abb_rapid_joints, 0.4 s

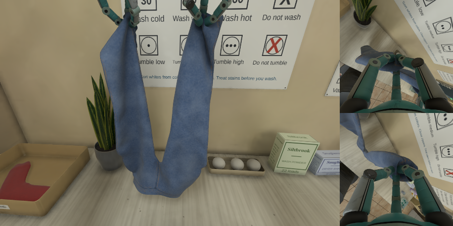R joints 149 2 -102 41 -107 123 -124, 527 -42 1531, 58 4 -82, 43 -86 26, 2, tips 0 -12 145, 9 2 147, -6 3 147. L joints 142 16 -88 49 -123 124 -20, 561 144 1531, 62 -7 -78, 76 -19 62, 1, tips 0 5 146, 5 -6 146, -11 -6 143. Torso joints 408. Base. Head 4 24. Camera 118 8 1477, 91 6 -41, 7 -100 0
T_ROB_R: MoveAbsJ [149.0,2.2,-102.1,41.3,-107.0,122.8,-123.5], vmax, fine, tool0;
T_ROB_R: g_MoveTo 2.3;
T_ROB_R: Set_thumb [0.0,-11.6,145.5];
T_ROB_R: Set_index [8.6,2.0,146.8];
T_ROB_R: Set_middle [-6.4,2.9,146.7];
T_ROB_L: MoveAbsJ [142.4,15.9,-88.5,49.2,-123.4,124.4,-19.7], vmax, fine, tool0;
T_ROB_L: g_MoveTo 1.3;
T_ROB_L: Set_thumb [0.0,5.2,146.4];
T_ROB_L: Set_index [5.2,-6.0,146.5];
T_ROB_L: Set_middle [-11.2,-6.5,143.5];
Set_torso [407.5];
Set_base [0.0,0.0,0.0];
Set_head [4.0,23.9];

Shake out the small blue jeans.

T_ROB_R: MoveAbsJ [150.4,1.3,-99.9,43.2,-105.0,125.3,-117.3], vmax, fine, tool0;
T_ROB_R: g_MoveTo 38.8;
T_ROB_R: Set_thumb [0.0,15.9,127.0];
T_ROB_R: Set_index [-28.3,-16.0,112.5];
T_ROB_R: Set_middle [30.0,-17.6,111.1];
T_ROB_L: MoveAbsJ [141.0,17.0,-87.0,47.4,-119.8,121.4,-32.3], vmax, fine, tool0;
T_ROB_L: g_MoveTo 36.0;
T_ROB_L: Set_thumb [0.0,-24.0,124.4];
T_ROB_L: Set_index [-28.8,16.2,112.6];
T_ROB_L: Set_middle [17.8,10.4,119.6];
Set_base [-0.1,0.0,0.0];
